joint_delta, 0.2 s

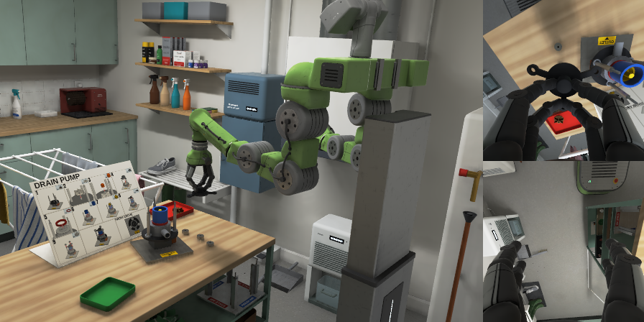R joints 27 -13 90 35 122 145 5, 465 -394 209, 0 0 -100, 0 100 0, 126, tips 18 -74 147, 18 74 147, -18 74 147, -18 -74 147. L joints -5 2 82 25 127 140 22, 558 155 217, 0 -1 -100, 33 94 0, 17, tips 19 17 146, 18 -16 146, -18 -6 146, -18 4 146. Torso joints 847. Base. Camera -624 1213 759, 65 -71 -26, -73 -68 5

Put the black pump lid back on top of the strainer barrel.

L557557457478510486468485t500484493i500524489m500522488r500477486 B500500500
